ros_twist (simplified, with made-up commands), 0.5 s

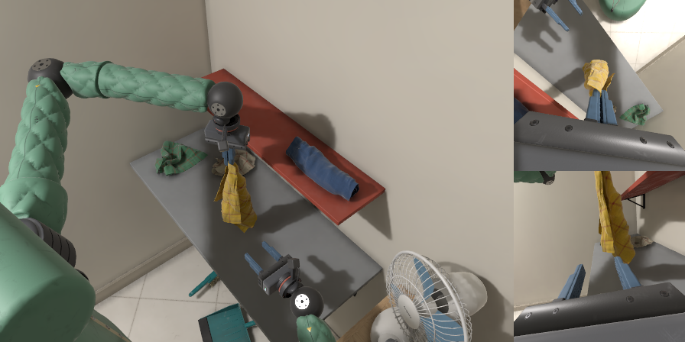R 566 182 169, -6 100 -4, 100 6 0, 54. L 596 363 379, 0 0 -100, -63 78 0, 2. Base. Camera 208 -330 1164, 39 57 -72, 82 -57 0

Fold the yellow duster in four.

right_twist: {linear: {x: -0.007, y: 0.022, z: 0.003}, angular: {x: 0.03, y: 0.01, z: 0.00}}
right_gripper: {position: 0.051}
left_twist: {linear: {x: 0.004, y: 0.000, z: -0.008}, angular: {x: -0.01, y: 0.01, z: 0.74}}
left_gripper: {position: 0.000}
cmd_vel: {linear: {x: 0.000, y: 0.000}, angular: {z: 0.000}}
